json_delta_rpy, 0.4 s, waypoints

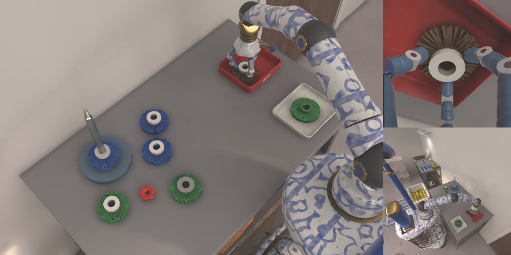R 639 -214 43, 0 0 -100, -1 100 0, 53, tips 0 -36 147, 29 17 147, -29 17 146. Base. Camera 1 610 1232, 41 -36 -84, -69 -72 -3

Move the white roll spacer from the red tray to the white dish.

{"arm": {"position": {"x": 0.0, "y": -0.1, "z": -0.1}, "grip": 0.26, "thumb": {"thumb_x": 0.0, "thumb_y": 8.7, "thumb_z": 0.0}, "index": {"index_x": -6.9, "index_y": -4.5, "index_z": 0.0}, "middle": {"middle_x": 6.7, "middle_y": -4.4, "middle_z": 0.0}}, "base": {"forward": 0.0, "left": -0.2, "turn_left": 0.0}}
